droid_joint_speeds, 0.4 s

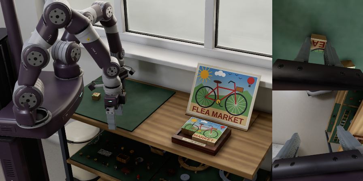R joints -22 19 3 129 0 28 22, 342 -74 251, 0 0 -100, 0 100 0, 94. L joints 70 48 30 89 0 13 80, 190 540 37, 0 -1 -100, -50 -86 1, 35. Torso joints 749. Base. Camera 739 -1333 1085, -21 85 -48, 98 21 -6

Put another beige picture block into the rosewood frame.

[0.00, 0.00, 0.00, 0.00, 0.00, 0.00, 0.00, 0.00, 0.00, -0.03, 0.00, 0.02, 0.00, 0.01, 0.00, 0.70, 0.000, 0.000, 0.000, 0.000]
